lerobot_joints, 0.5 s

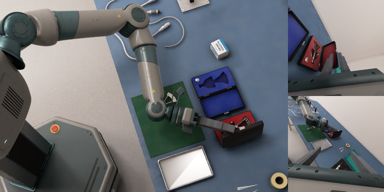R joints 43 29 -17 103 -101 83 -47, 680 -132 1036, 32 78 -54, 94 -19 29, 128. L joints 49 41 -78 104 -30 -65 -5, 773 231 904, 99 6 -11, 12 -17 98, 24. Torso joints 702. Camera 789 -263 2335, -22 34 -92, 94 32 -11
{"right_j1.pos": 43.4, "right_j2.pos": 29.2, "right_j3.pos": -16.9, "right_j4.pos": 103.2, "right_j5.pos": -100.9, "right_j6.pos": 83.2, "right_j7.pos": -47.2, "right_grip.pos": 100, "left_j1.pos": 49.1, "left_j2.pos": 41.1, "left_j3.pos": -77.8, "left_j4.pos": 104.4, "left_j5.pos": -29.7, "left_j6.pos": -64.9, "left_j7.pos": -4.7, "left_grip.pos": 19, "t1.pos": 702.0}

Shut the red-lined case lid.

{"right_j1.pos": 43.4, "right_j2.pos": 29.2, "right_j3.pos": -16.9, "right_j4.pos": 103.2, "right_j5.pos": -100.9, "right_j6.pos": 83.2, "right_j7.pos": -47.1, "right_grip.pos": 100, "left_j1.pos": 59.8, "left_j2.pos": 39.6, "left_j3.pos": -83.3, "left_j4.pos": 106.8, "left_j5.pos": -6.4, "left_j6.pos": -74.6, "left_j7.pos": -32.2, "left_grip.pos": 19, "t1.pos": 702.0}
